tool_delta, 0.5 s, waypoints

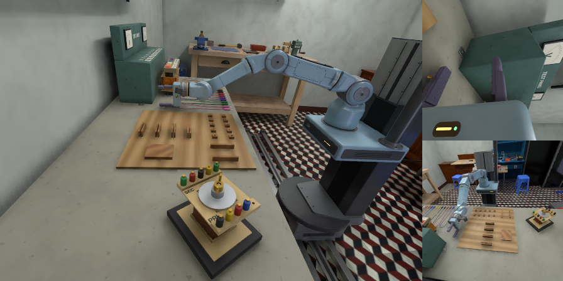R -197 284 898, -100 3 -7, -3 -100 0, 71. Base. Camera 377, 5 51 86, 100 -9 0

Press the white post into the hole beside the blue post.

R490497480500500500501 B500500500
